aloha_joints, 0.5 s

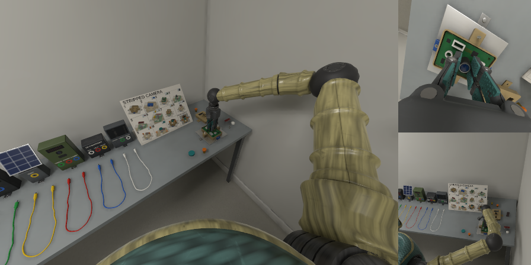R joints 114 42 50 94 107 66 -81, 803 -278 67, 1 0 -100, 83 55 1, 23. Torso joints 597. Base. Head -14 42. Camera 132 -21 653, 72 -18 -67, -24 -97 0
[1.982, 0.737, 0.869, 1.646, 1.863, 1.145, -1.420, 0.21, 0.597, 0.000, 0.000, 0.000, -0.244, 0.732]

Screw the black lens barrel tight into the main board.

[2.027, 0.703, 0.788, 1.642, 1.920, 1.103, -0.695, 0.17, 0.597, 0.000, 0.000, 0.000, -0.243, 0.732]
